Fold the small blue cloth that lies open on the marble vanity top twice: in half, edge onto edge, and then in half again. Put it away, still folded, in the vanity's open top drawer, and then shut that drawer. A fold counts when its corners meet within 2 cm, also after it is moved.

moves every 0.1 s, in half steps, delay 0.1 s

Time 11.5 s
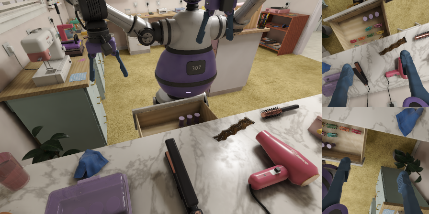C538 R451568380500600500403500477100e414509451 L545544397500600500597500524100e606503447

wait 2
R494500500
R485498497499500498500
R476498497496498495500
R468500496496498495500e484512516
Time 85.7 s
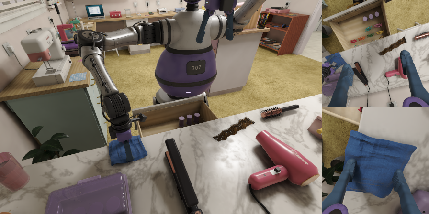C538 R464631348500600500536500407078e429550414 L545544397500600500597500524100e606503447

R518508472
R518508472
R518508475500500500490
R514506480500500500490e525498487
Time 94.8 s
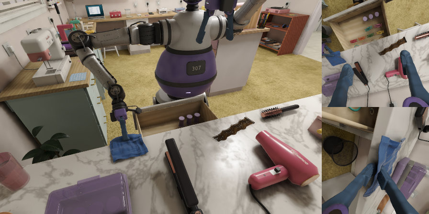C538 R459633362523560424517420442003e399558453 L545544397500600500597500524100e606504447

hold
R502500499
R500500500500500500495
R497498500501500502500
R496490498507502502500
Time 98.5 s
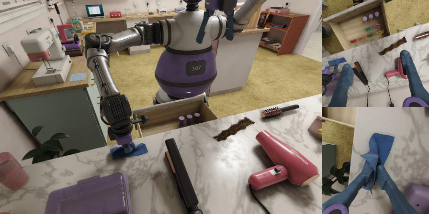C538 R465625346497599514528514405002e436551409 L545544397500600500597500524100e606504447

hold
hold
hold
hold
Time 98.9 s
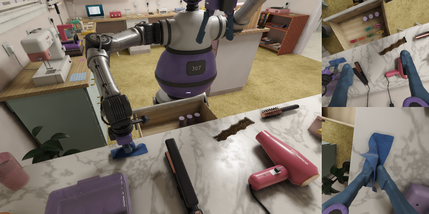C538 R465625345496599514528514405002e436551409 L545544397500600500597500524100e606504447

hold
hold
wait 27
R503500500501508502500
R503500500500516503500
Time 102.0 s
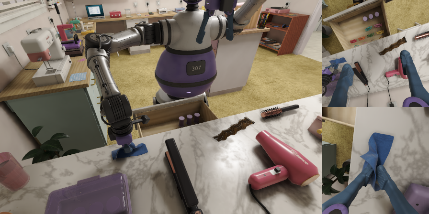C538 R465625345496599514528514405002e436551409 L545544397500600500597500524100e606504447

R503500500500518503500e506490498
R503498500500518503500
R504498499501520504500
R504500499501520504500
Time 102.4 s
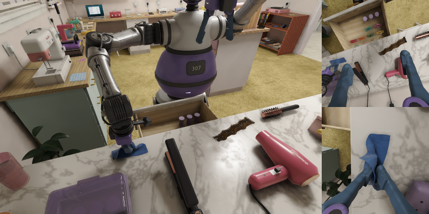C538 R466625345496599514516514402002e437549409 L545544397500600500597500524100e606504447

R504500499501518502500
R503500500501518502500
R503500500500518503500
R504500499501518504500
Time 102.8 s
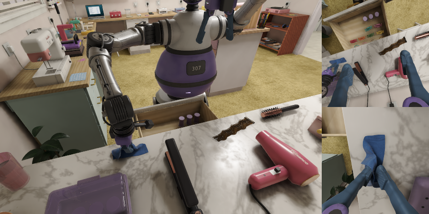C538 R467625345496599515501515401002e438550408 L545544397500600500597500524100e606504447

R503500497501518504500
R502500499500520503500
R503500500500520503500
R503500500500518503500
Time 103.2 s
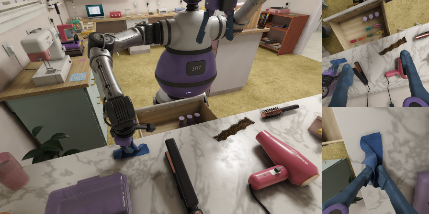C538 R467625345495599516484515402002e440550407 L545544397500600500597500524100e606504447

R504500499500518503500
R503500500500518503500
R503500500500518503500
R503500500500520503500
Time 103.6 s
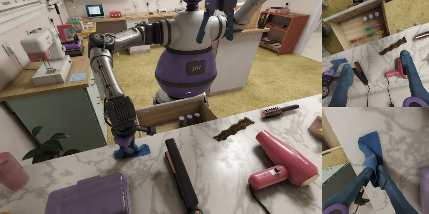C538 R468625345495599517472515405002e440550407 L545544397500600500597500524100e606504447

R502502499500520503500
R502502499498518504500
R502500499498518504500e503492500
R503500500500518503500
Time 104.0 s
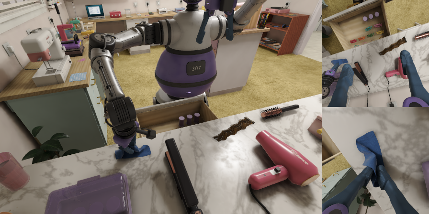C538 R468625345495599517457513411002e441549407 L545544397500600500597500524100e606504447

R502502499500518503500
R500502500500520503500
R500500500498520504500
R503500500498518504500
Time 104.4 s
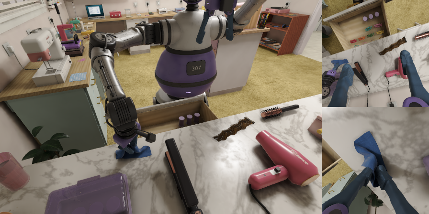C538 R469625345495598517445512417002e441549407 L545544397500600500597500524100e606504447

R503502500500518503500
R502502499500518503500
R500502500500518503500
R501500502498516501500
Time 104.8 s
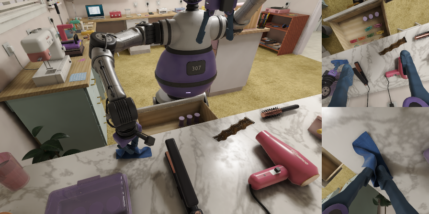C538 R469625345495598517434510426002e442549406 L545544397500600500597500524100e606504447

R501500502498510501500
hold
hold
hold
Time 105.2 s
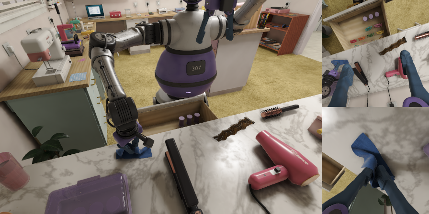C538 R469625345495599516428508431002e441549407 L545544397500600500597500524100e606504447

hold
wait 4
R500500500500492500500
R500500500500484497500
R501502502500482497500e502496499
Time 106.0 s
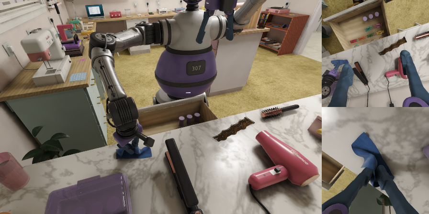C538 R469625345495599516431508428002e441549407 L545544397500600500597500524100e606504447

R498502501500482497500
R501500502499482496500
R501500502499482496500
R498500501500482497500
